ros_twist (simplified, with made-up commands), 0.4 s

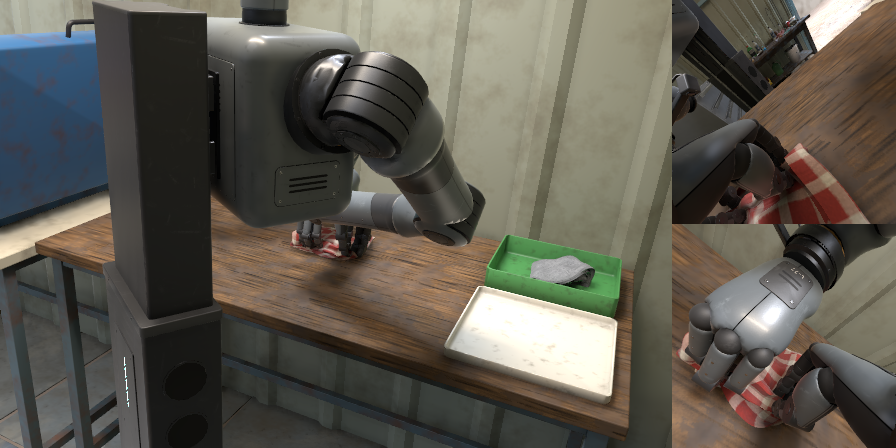R 396 259 18, 0 0 -100, 87 49 0, 1, tips 17 32 123, 24 50 125, 6 50 123, -13 49 121. L 342 339 19, -2 0 -100, 87 50 -2, 2, tips 15 -38 124, 24 -57 125, 6 -57 125, -13 -52 121. Base. Camera -332 -783 587, 51 77 -37, 84 -53 6

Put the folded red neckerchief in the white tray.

right_twist: {linear: {x: 0.001, y: -0.002, z: 0.015}, angular: {x: 0.00, y: 0.00, z: 0.02}}
right_gripper: {position: 0.000}
right_thumb: {thumb_x: -0.001, thumb_y: 0.003, thumb_z: 0.000}
right_index: {index_x: -0.002, index_y: -0.001, index_z: 0.000}
right_middle: {middle_x: 0.000, middle_y: -0.003, middle_z: 0.002}
right_ring: {ring_x: 0.000, ring_y: 0.000, ring_z: 0.000}
left_twist: {linear: {x: -0.003, y: -0.005, z: 0.011}, angular: {x: 0.01, y: -0.02, z: 0.02}}
left_gripper: {position: 0.000}
left_thumb: {thumb_x: 0.000, thumb_y: 0.000, thumb_z: 0.000}
left_index: {index_x: 0.000, index_y: 0.000, index_z: 0.000}
left_middle: {middle_x: 0.000, middle_y: 0.000, middle_z: 0.000}
left_ring: {ring_x: 0.000, ring_y: 0.000, ring_z: 0.000}
cmd_vel: {linear: {x: 0.000, y: 0.000}, angular: {z: -0.002}}
